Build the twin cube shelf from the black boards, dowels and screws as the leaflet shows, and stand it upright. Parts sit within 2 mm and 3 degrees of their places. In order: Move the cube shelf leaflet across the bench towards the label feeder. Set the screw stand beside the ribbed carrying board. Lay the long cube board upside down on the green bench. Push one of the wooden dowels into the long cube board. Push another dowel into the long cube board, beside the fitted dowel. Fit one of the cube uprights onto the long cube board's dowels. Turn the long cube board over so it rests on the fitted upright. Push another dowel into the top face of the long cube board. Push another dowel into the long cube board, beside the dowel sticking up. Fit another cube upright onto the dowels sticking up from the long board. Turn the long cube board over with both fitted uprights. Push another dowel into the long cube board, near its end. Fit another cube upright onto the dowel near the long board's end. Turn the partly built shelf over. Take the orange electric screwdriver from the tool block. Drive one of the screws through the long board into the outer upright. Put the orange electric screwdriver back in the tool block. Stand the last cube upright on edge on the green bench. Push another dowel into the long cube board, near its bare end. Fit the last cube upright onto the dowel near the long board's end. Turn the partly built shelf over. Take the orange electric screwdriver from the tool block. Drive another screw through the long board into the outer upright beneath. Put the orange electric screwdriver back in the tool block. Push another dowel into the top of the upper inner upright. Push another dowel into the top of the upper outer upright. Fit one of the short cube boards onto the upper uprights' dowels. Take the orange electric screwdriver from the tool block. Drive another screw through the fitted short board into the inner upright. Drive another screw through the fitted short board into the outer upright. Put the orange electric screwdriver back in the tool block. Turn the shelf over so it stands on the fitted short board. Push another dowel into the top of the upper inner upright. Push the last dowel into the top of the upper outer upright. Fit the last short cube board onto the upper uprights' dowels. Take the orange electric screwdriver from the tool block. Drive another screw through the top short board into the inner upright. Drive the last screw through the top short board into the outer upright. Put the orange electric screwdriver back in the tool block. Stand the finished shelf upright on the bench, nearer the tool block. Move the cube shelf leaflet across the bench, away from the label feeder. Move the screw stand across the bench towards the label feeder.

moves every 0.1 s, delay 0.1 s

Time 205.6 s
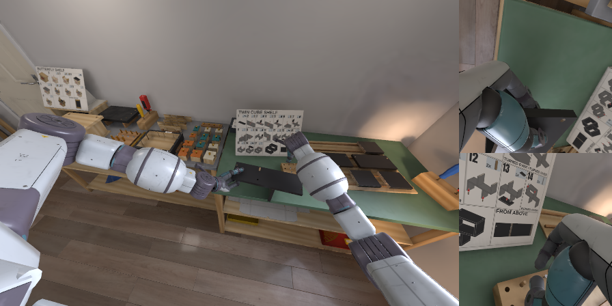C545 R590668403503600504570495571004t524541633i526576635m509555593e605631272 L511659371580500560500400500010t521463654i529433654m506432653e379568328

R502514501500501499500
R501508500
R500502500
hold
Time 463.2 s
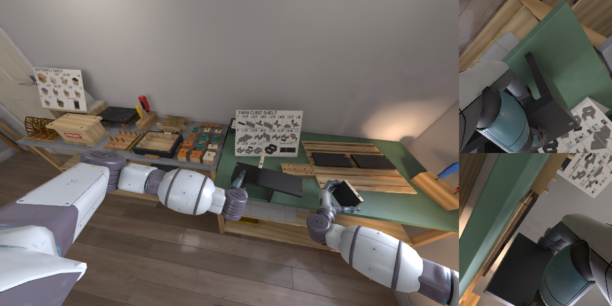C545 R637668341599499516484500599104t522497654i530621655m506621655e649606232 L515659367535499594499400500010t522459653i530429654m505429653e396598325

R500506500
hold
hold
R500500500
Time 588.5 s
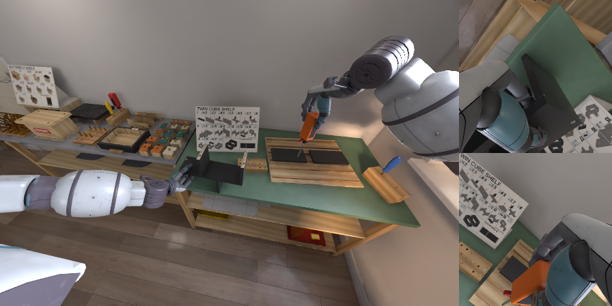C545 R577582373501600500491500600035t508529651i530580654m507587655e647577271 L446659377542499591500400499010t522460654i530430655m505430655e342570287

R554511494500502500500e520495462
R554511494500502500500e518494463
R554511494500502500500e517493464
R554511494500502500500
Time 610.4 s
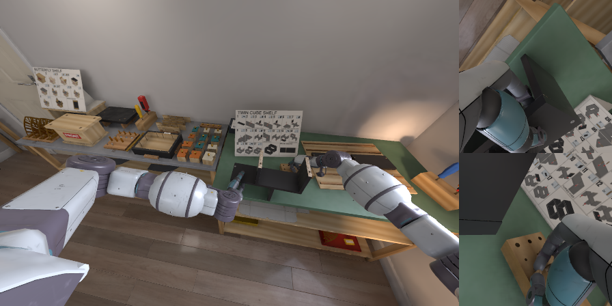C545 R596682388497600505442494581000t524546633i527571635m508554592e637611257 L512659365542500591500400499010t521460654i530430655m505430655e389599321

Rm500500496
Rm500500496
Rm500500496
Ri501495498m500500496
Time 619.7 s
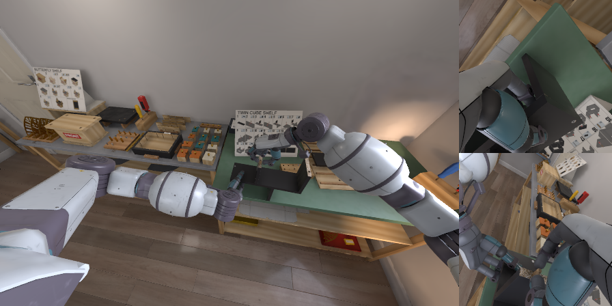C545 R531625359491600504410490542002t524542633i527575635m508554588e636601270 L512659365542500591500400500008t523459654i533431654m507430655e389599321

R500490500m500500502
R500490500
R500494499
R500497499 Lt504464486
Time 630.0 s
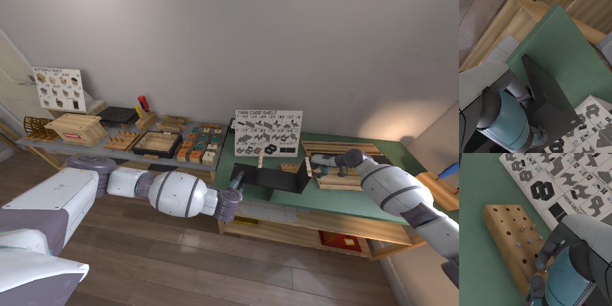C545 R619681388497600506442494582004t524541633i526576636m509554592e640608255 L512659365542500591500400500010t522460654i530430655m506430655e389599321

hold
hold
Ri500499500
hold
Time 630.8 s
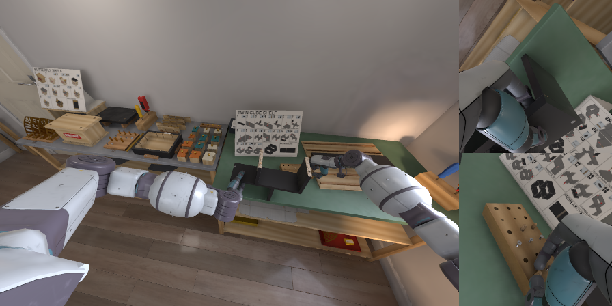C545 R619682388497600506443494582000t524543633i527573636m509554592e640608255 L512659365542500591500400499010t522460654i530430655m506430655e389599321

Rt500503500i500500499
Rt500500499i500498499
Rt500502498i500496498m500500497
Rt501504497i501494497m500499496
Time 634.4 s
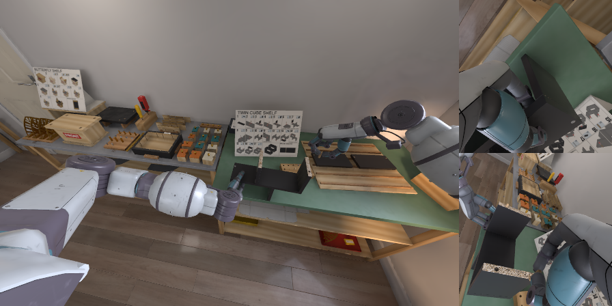C545 R586610355493600506414491550000t524546633i528569635m509555579e658582241 L512659365542500591500400500010t522460654i530430655m506430655e389599321

R479505478499491501500
R486512485499494501500
R493514492500497501500
R497511497
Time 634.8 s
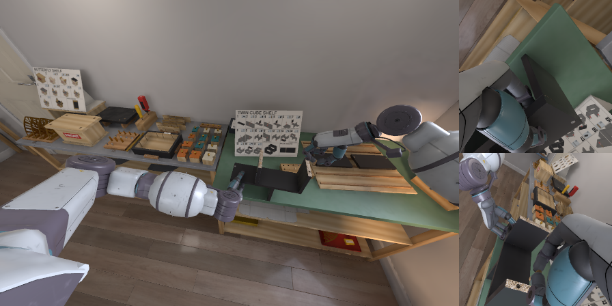C545 R580613348492600505410491542000t524546633i528569635m509555579e658583240 L512659365542500591500400500010t522460654i530430655m506430655e389599321

R499507500
hold
hold
hold
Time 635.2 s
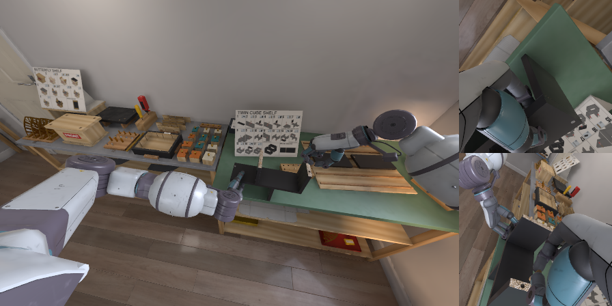C545 R580615348492600505410490542000t524546633i528569635m509555579e658584239 L512659365542500591500400500010t522460654i530430655m506430655e389599321

R501507498
R502514497
R502515498
R501510500
R500506501
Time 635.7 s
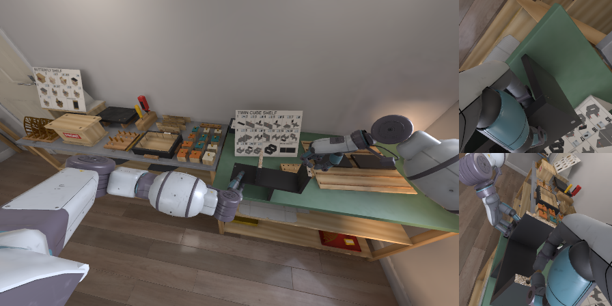C545 R580619347492600505410490542000t524546633i528569635m509555579e658585237 L512659365542500591500400500010t522460654i530430655m506430655e389599321

R499505501
R499503501
R499503501
R499503501
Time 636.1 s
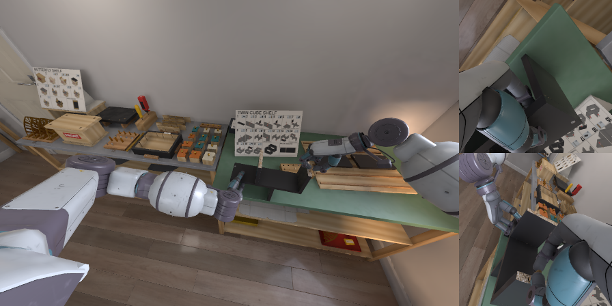C545 R580622348492600505410490542000t524546633i528569635m509555579e658586237 L512659365542500591500400500010t522460654i530430655m506430655e389599321

R499503500
R500502500
R501502500
R500502500
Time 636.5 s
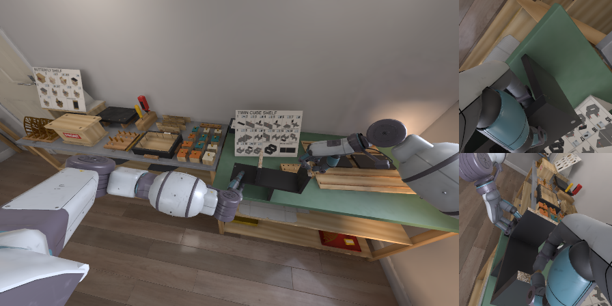C545 R580623348492600505410490542000t524546633i528569635m509555579e657586238 L512659365542500591500400500010t522460654i530430655m506430655e389599321

hold
hold
Rt502510495i502491496m500500501 Lt502474491i500515494m500510495
Rt503517491i503485492m500500502 Lt503464486i499521491m500514493
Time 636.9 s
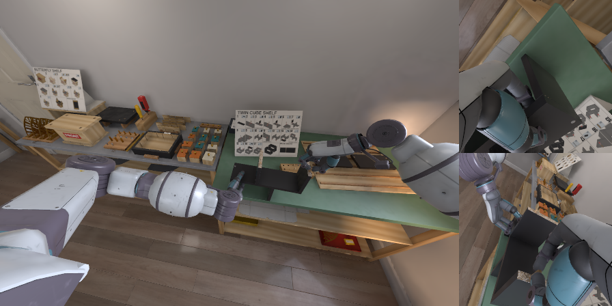C545 R580623348492600505410490542000t524546633i528569634m509555579e657587238 L512659365542500591500400500010t522460654i530430655m506430655e389599321

Rt503519489i503483490m500500501 Lt503463485i499522490m501514493
R500502500t503520489
R500504500m500500499 Lt504463485i500523490
R500507500 L501501500
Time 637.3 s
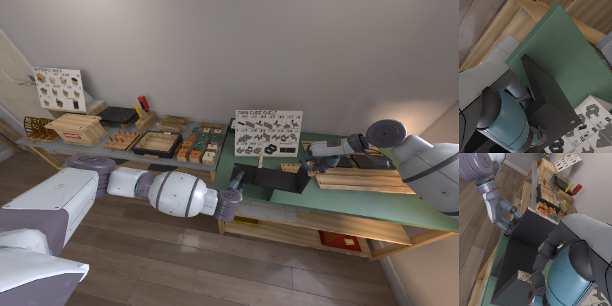C545 R580623348492600505410490542000t524546632i528568634m509555580e657587238 L512659365542500591500400499009t521459654i529431654m506430655e389599321

R500510500i503483490 L501502500
R499511500 L501503500
R499512500 L501504500i504523490
R499513501 L501505500
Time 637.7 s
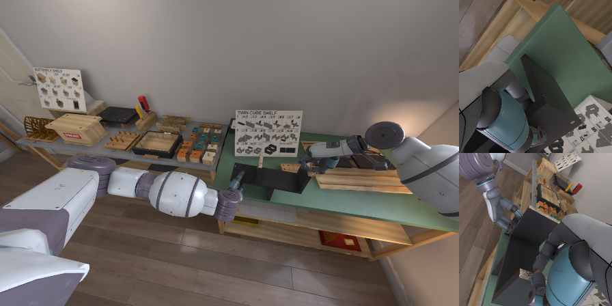C545 R580625348492600505410490542000t524546632i527569634m509555579e657587238 L512659366541499591500400499008t521460654i525431654m506431655e389599322

R500514501
R500513501 L501505500
R500512501
R499509501
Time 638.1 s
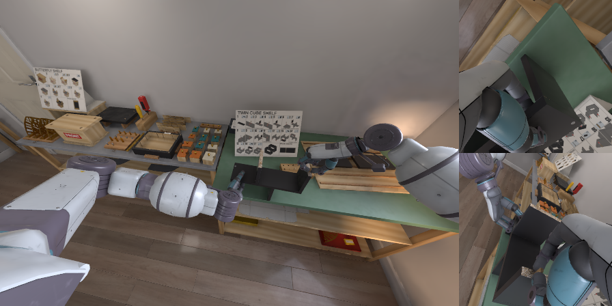C545 R580626349492600505410490542000t523546632i527569634m509555579e657588238 L513659366541499591500400499009t521461654i525433654m506432655e390599322

R499505501 L501502500
R500501501 L501500500
R500498501 L501499500
R500496501 L501498500
R500495500
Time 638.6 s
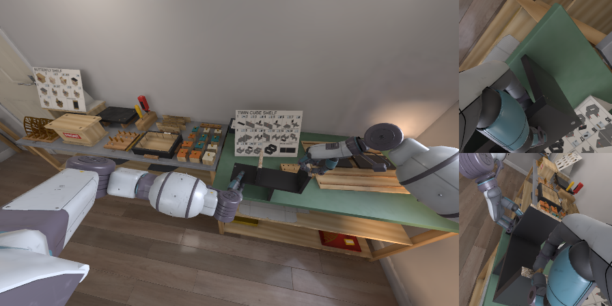C545 R580626348492600504410491542000t523547632i527568635m509555579e657588237 L512659365541499591500400499008t521461654i525432654m506432655e389599321

hold
R499497500 L500499499
R499499500 Lt503462484i504523489m500512494
hold
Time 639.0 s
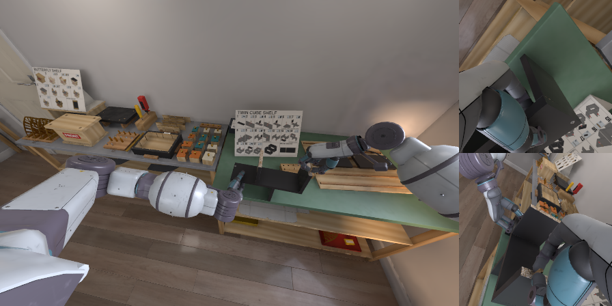C545 R580625348492600505410490542000t523547633i527568635m509555579e657587237 L512658365542499591500400499008t521460654i525432654m506431655e389599321

hold
hold
L499500499
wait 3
Rt502510495i502491495
Rt500499500i500499500 Lt502463485m502512495
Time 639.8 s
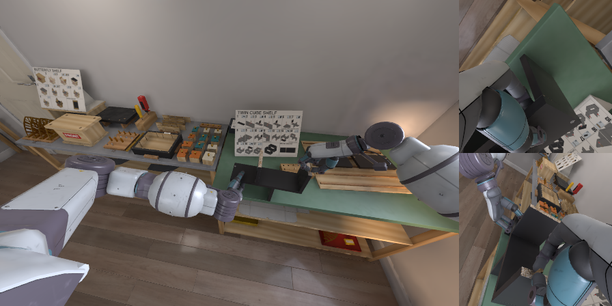C545 R580625348492600505410490542000t523547633i527568635m509555579e657587237 L512658365542500591500400499008t521460654i526431654m505431655e389599321

Ri500501500
Rt500499500
Rt500500499i500501499 L500500500m501513494
Rt500499499i500501499
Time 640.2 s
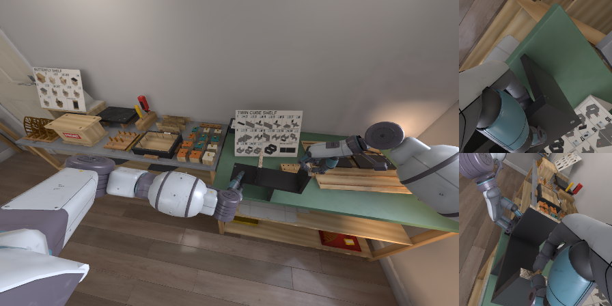C545 R580625348492600505410490542000t522544633i527570635m509555579e657587237 L512658365542500591500400500008t521460654i526431654m506430655e389599321

Rt500497499i499504500
Rt500496499
Rt501497500
Rt501500500i500502500m500499505
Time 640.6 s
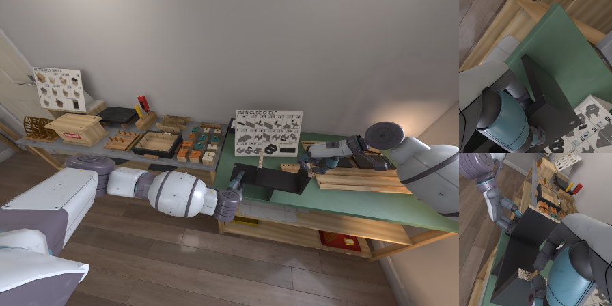C545 R580625348492600505410490542002t522542632i527573635m509555579e657587237 L512658365542500591500400499008t521460654i526431654m506430655e389599321

Rt501501501m500499508
Rt501501501m500498509
R500498500m500500508
R500495500m500500506
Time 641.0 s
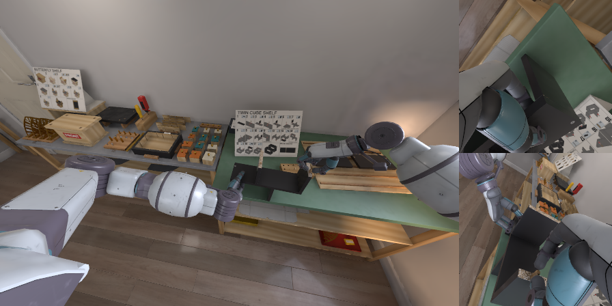C545 R580625348492600505410490542003t523541633i527575635m509554586e657587237 L512658365542500591500400499008t521460654i526431654m506430655e389599321

R500492500m500501504e502494502
R500490500
R500491499
R500495499
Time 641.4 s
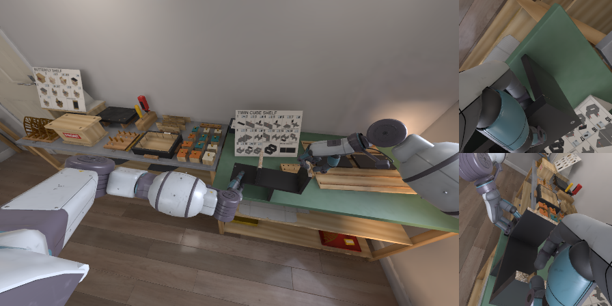C545 R580621348492600505410490542003t524541633i527575635m509554593e658585238 L512658365542500591500400500008t521460654i526431654m506430655e389599321

Lt501463484m500514493
R500500500 L500500500
hold
Lt501463485m502511495
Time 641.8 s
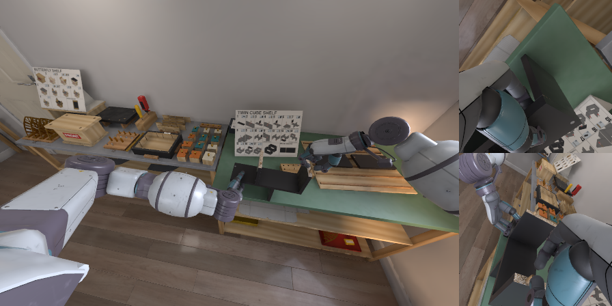C545 R580620348492600505410490542003t524541633i527575635m509554593e658585238 L512658365542500591500400499008t520460654i526431654m504431655e389599321

hold
hold
Lm501512494
L501499500
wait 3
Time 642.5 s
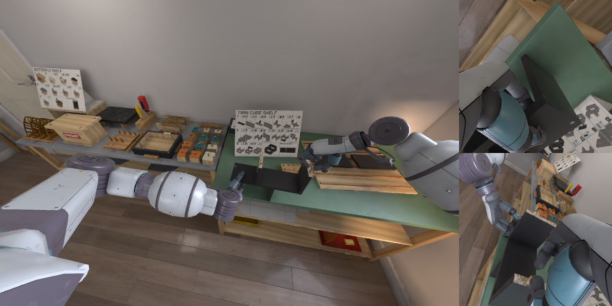C545 R580620348492600505410490542003t524541633i527575635m509554593e658585238 L512658365542500591500400500008t520460654i526431654m504430655e389599321

Rt500504500i500497500 Lt502458482i503527488m502513494
Rt500505500i500495500 Lt502457481i502527487
Li502527487m502514493
Rt500504500i500495500 Li500526488m501515493
Rt500504500i500495500 Li498523489
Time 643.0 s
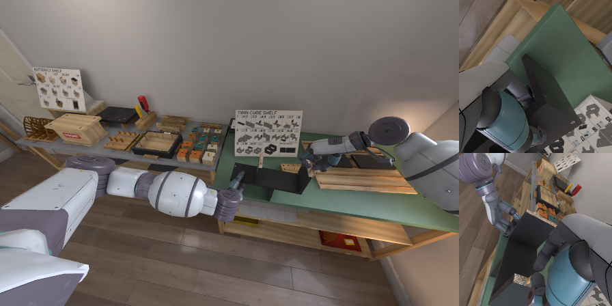C545 R580620348492600505410490542000t524546633i527570635m509554593e658585238 L512658365542500591500400500008t521459654i531431655m505430655e389599321

hold
Rt500504500i500497500 Li499524489m503514494
Rt501502498i501497498 Lt505457481i503529486m503513494
R500501500t502510494i502490494m500500497
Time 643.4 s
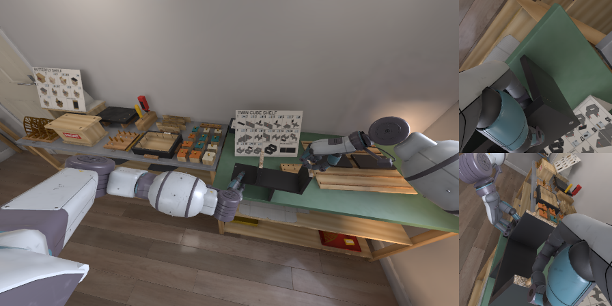C545 R580620348492600505410490542000t524549634i528567636m509554593e658585238 L512658365542500591500400500008t518459653i526431654m504430656e389599321

R500503500t501507496i501493496m500499496 Li501527487m502515492
R500507500t500502499i500498499 Li499524489
R500510500t500501500i500499500m500500496 L499501501
R500513500t501500500i501500500m500500496 L499503500
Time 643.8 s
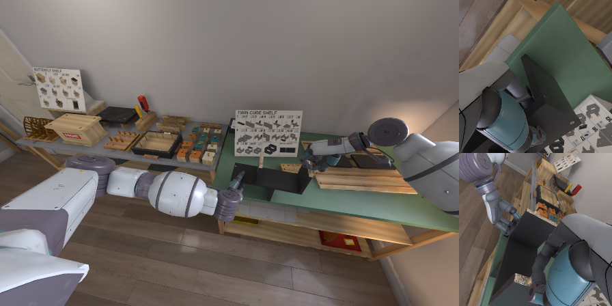C545 R580622348492600505410490542000t524550632i528565634m509554589e658586238 L513658365542500591500400500008t520459654i530431655m505430655e389599321

R499517500t502508496i502492496 L499505500
R499520501t503515492i504484490m500501497 L499506501
R499523501t504519490i504480486m500500497 L500507501
R499524501m500500496 L500508501
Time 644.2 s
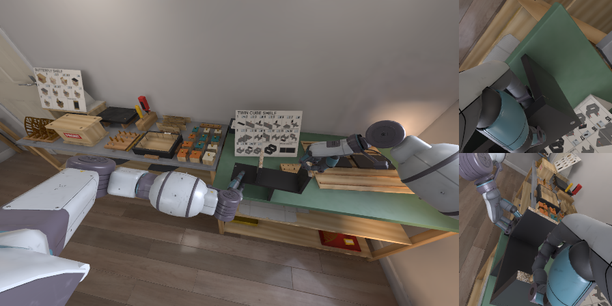C545 R580624349492599505410490542000t523551629i528566634m509554584e658587239 L513659366542499591500400499008t520460654i530431654m506431655e389599322

R499525501t505520491i505479487m500500496 L500509501
R499526501t505519492i505480488 L499510501
R499527501m500501498 Lt507454480i499524488m501515493
R499527501499499500500 L499510501
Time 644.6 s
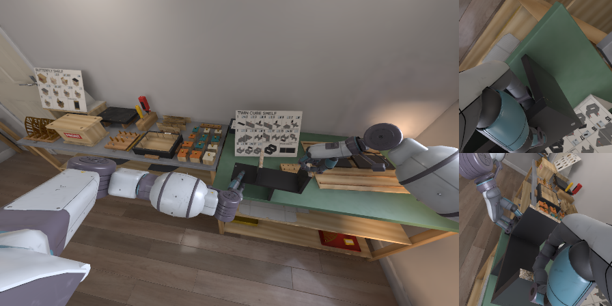C545 R580626349491599506410490542000t523551628i528566633m509555580e657588239 L513659367542498591499400498008t520463654i530434654m506433654e390600322

R499528501i505479488m500501499
hold
L499509502
hold
Ri504479489
